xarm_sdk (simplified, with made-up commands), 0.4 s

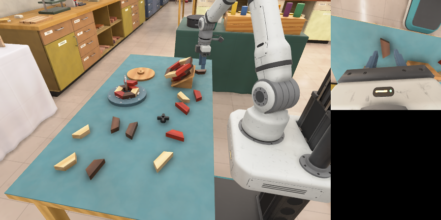R 313 -460 54, 0 0 -100, -28 96 0, 46. Base. Camera 313 629 513, 16 -79 -59, -98 -19 0
arm.set_servo_cartesian([312.9, -459.8, 54.3, 179.8, 0.0, -163.9])
arm.set_gripper_position(355)
base.move(0.0, 0.0, 0.0)

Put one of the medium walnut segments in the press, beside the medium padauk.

arm.set_servo_cartesian([313.9, -460.5, 26.1, 179.8, 0.0, -163.9])
